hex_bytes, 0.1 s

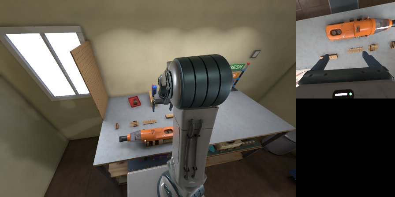R 97 500 476, 0 100 0, -100 0 -10, 108. Base. Head -10 40. Camera 1527, 0 64 76, 100 0 0

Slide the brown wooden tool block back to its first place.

done
